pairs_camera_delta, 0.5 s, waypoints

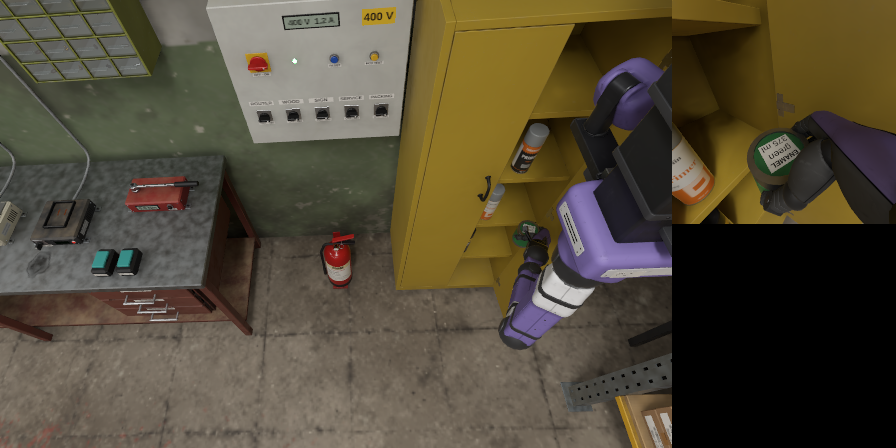R 758 34 1534, -15 -13 98, 95 -30 10, 74, tips 14 4 123, 20 95 121, 4 91 124, -12 89 119, -28 90 104. Base. Camera 2236, -6 -51 -86

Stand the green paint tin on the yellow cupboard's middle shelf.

position x=+5 y=-66 z=+103 rotation rx=-0.3 ry=-1.5 rz=-1.6 grip=-15 thumb thumb_x=+4 thumb_y=+46 thumb_z=-12 index index_x=+0 index_y=-14 index_z=+2 middle middle_x=+0 middle_y=-23 middle_z=-3 ring ring_x=+0 ring_y=+0 ring_z=+0 | base forward=+0 left=+0 turn_left=+0.0
